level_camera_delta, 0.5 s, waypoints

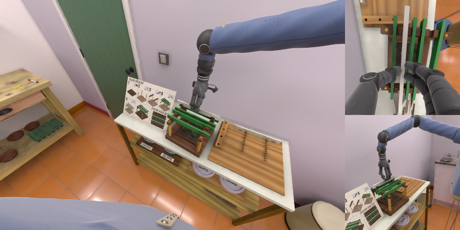R 148 507 578, -2 100 -4, -56 -5 -83, 4, tips 0 -13 176, 15 13 178, -15 13 177. Base. Camera 747, 0 71 71, 100 0 0

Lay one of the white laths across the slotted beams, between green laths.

R500524499503502499496t500525487i500479490m500480491 B500500500
